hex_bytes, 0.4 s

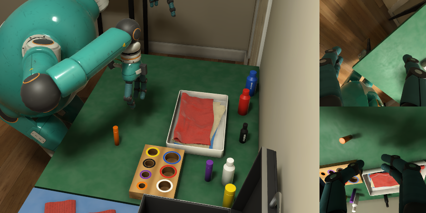R -77 709 945, 5 100 -1, 33 -1 94, 36, tips 0 -27 145, 12 26 146, -12 26 147. L 13 644 1500, 8 100 -2, 54 -6 -84, 126, tips 0 75 145, 12 -74 146, -12 -74 146. Base. Camera 847, 0 62 79, 100 0 0

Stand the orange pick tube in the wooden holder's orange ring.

8FE61087282886684AB73800800800800800800800800800800800800800800800000800800800800800800800800800800800800
